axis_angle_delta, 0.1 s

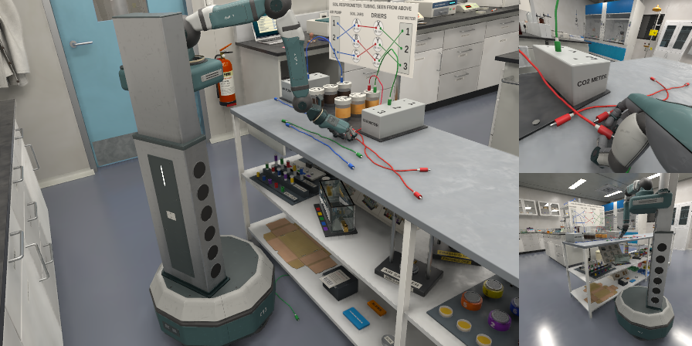R 376 -474 797, 53 -4 -85, -8 -100 0, 10, tips 18 29 106, 18 64 107, 6 44 74. Base. Camera -1040 -1137 1437, 71 55 -44, 58 -81 -8

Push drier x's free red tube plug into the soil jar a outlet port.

position: 0.3 -0.1 -0.1; rotation: 0.13 0.09 0.99 0.3; gripper: 0.3; thumb: 0.0 0.5 0.0; index: 0.0 -0.5 0.0; middle: 0.0 0.0 0.0
base: 0.0 0.0 0.0
